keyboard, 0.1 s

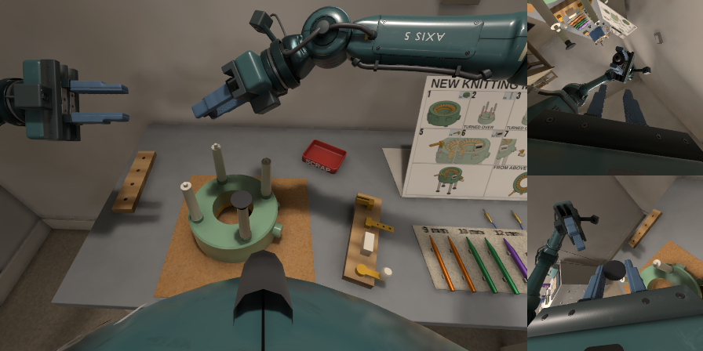R -91 248 359, -85 53 -1, 36 58 73, 34. L -219 218 334, 100 0 0, 0 -70 71, 30. Base. Head 0 49. Camera 552, 0 75 66, 100 0 0

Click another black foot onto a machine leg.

R> a1 f7 w5 l7 x9 L> a5 s1
